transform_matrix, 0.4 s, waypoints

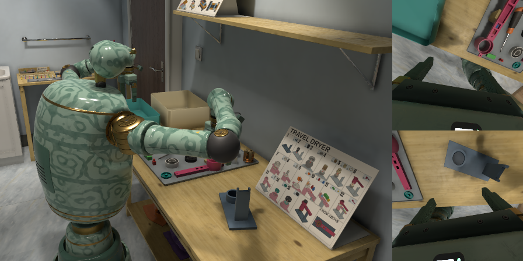R 397 -300 218, 0 0 -100, 0 -100 0, 110. L 398 400 260, 0 -1 -100, 1 -100 1, 110. Base. Camera -388 -1179 792, 57 73 -38, 80 -60 3
right matrix: 1.000 0.001 -0.001 0.397 0.001 -1.000 -0.003 -0.300 -0.001 0.003 -1.000 0.218; gripper: 0.110
left matrix: 1.000 0.008 0.000 0.398 0.008 -1.000 -0.011 0.400 0.000 0.011 -1.000 0.260; gripper: 0.110
base: 0.000 0.000 0.000

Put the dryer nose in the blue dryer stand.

right matrix: 1.000 0.002 -0.001 0.397 0.002 -1.000 -0.003 -0.300 -0.001 0.003 -1.000 0.218
left matrix: 1.000 0.008 0.000 0.398 0.008 -1.000 -0.010 0.400 0.000 0.010 -1.000 0.260
base: 0.000 0.000 -0.206
